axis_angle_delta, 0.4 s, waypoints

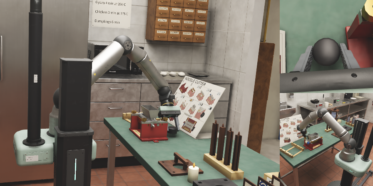R 47 -550 890, -61 3 -80, 4 100 0, 51. Camera -1562 329 1407, 90 -38 -18, -38 -92 7

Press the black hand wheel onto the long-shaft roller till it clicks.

position: -3.0 -0.3 6.6; rotation: 0.01 -0.99 -0.10 11.7; gripper: 4.1
